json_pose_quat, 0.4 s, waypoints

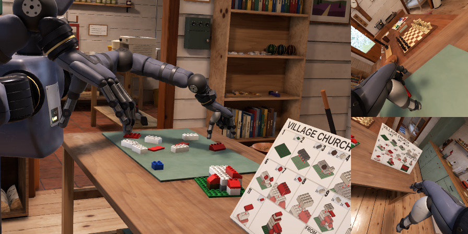R 330 -500 1108, 0 0 -100, 100 0 0, 96, tips 15 -12 123, 21 106 124, 4 106 125, -13 107 122, -28 104 102. L 638 434 885, 0 -1 -100, -93 -36 0, 58, tips 15 3 125, 15 -97 126, 6 -43 74, -10 -40 66, -21 -39 59. Base. Camera 485 -1348 1295, -1 98 -19, 100 2 5
{"right": {"position": [0.330, -0.500, 1.108], "rotation": [0.000, -0.707, -0.707, 0.000], "gripper": 0.096, "thumb": [0.015, -0.012, 0.123], "index": [0.021, 0.106, 0.124], "middle": [0.004, 0.106, 0.125], "ring": [-0.013, 0.107, 0.122], "little": [-0.028, 0.104, 0.102]}, "left": {"position": [0.638, 0.434, 0.885], "rotation": [0.002, 0.824, -0.566, 0.003], "gripper": 0.058, "thumb": [0.015, 0.003, 0.125], "index": [0.015, -0.097, 0.126], "middle": [0.006, -0.043, 0.074], "ring": [-0.010, -0.040, 0.066], "little": [-0.021, -0.039, 0.059]}, "base": [0.000, 0.000, 0.000]}

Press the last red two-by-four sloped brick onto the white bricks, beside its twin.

{"right": {"position": [0.331, -0.501, 1.108]}, "left": {"position": [0.635, 0.509, 0.866], "rotation": [0.002, 0.909, -0.418, -0.001], "thumb": [0.015, 0.003, 0.124], "little": [-0.021, -0.039, 0.060]}}
